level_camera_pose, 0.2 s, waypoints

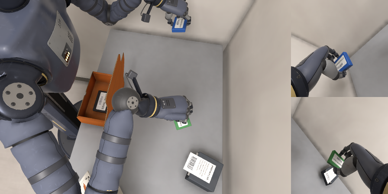R 127 610 215, 36 93 -9, 92 -34 21, 29, tips 14 16 124, 15 75 125, 6 45 62, -10 43 56, -22 42 51. L 160 630 628, 31 93 17, -94 27 22, 33, tips 15 -13 124, 15 -78 125, 6 -45 63, -10 -43 56, -22 -42 51. Base. Camera 1732, 2 91 41, 100 -2 0
R532652304536593491592466521029t500500500i500500500m500500500r500500500l500500500 L540658407531593517406527522033t500500500i500500500m500500500r500500500l500500500 B500500500

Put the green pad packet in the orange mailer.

R532652304536593491592466521014t502522496i503478495r500499500l501499500 L540657407531593517406527522018t502477496i502522496l501501501 B484500493
